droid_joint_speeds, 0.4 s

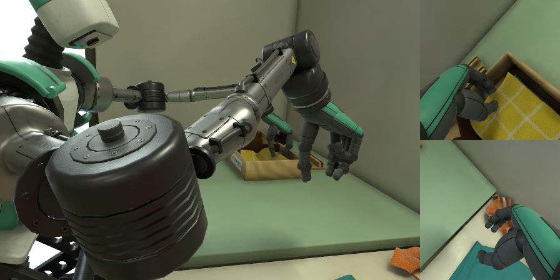R joints 106 59 -72 109 74 -78 37, 575 -195 178, -1 0 -100, 98 22 -1, 44, tips 15 17 124, 24 77 126, 6 77 125, -10 40 66, -22 39 60. L joints 91 44 -66 66 71 -66 7, 715 293 56, -7 1 -100, -98 21 7, 8, tips 15 -37 124, 24 -59 125, 6 -60 125, -10 -41 62, -21 -39 56. Torso joints 139. Base. Camera 261 -688 377, 22 94 -26, 98 -21 4

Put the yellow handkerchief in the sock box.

[0.00, 0.00, 0.00, 0.00, 0.00, 0.00, 0.00, 0.53, 0.000, 0.000, 0.000, 0.000, 0.000, 0.000, 0.000, 0.000, 0.000, 0.000, 0.000, 0.000, 0.000, 0.000, 0.000, -0.02, 0.09, 0.03, 0.16, -0.06, 0.07, 0.10, 0.75, 0.000, 0.007, -0.001, 0.000, -0.007, 0.000, 0.000, -0.008, 0.000, 0.000, 0.000, 0.000, -0.001, 0.000, 0.003, 0.000, 0.000, 0.000, 0.000]
